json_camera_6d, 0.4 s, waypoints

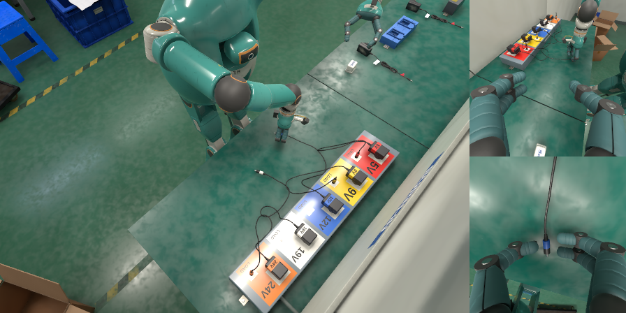R 189 -90 1231, 3 49 87, -28 84 -47, 25, tips 0 -22 129, 12 21 131, -12 21 130. L 461 -429 1156, -33 94 4, -92 -33 22, 68, tips 0 43 145, 12 -42 146, -12 -42 146. Base. Camera 1841, -3 -50 -86
{"right": {"position": [0.189, -0.090, 1.231], "rotation": [0.960, 0.231, -0.158, -0.279, 0.840, -0.466], "gripper": 0.025, "thumb": [0.000, -0.022, 0.129], "index": [0.012, 0.021, 0.131], "middle": [-0.012, 0.021, 0.130]}, "left": {"position": [0.461, -0.429, 1.156], "rotation": [-0.225, -0.038, -0.974, -0.917, -0.331, 0.224], "gripper": 0.068, "thumb": [0.000, 0.043, 0.145], "index": [0.012, -0.042, 0.146], "middle": [-0.012, -0.042, 0.146]}, "base": [0.000, 0.000, 0.000]}

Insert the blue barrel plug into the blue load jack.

{"right": {"position": [0.190, -0.080, 1.248], "rotation": [0.960, 0.229, -0.161, -0.278, 0.840, -0.466], "gripper": 0.026, "thumb": [0.000, -0.022, 0.129], "index": [0.012, 0.021, 0.131], "middle": [-0.012, 0.021, 0.130]}, "left": {"position": [0.461, -0.430, 1.156], "rotation": [-0.225, -0.038, -0.974, -0.917, -0.331, 0.224], "gripper": 0.068, "thumb": [0.000, 0.042, 0.145], "index": [0.012, -0.042, 0.146], "middle": [-0.012, -0.042, 0.146]}, "base": [0.000, 0.000, 0.000]}
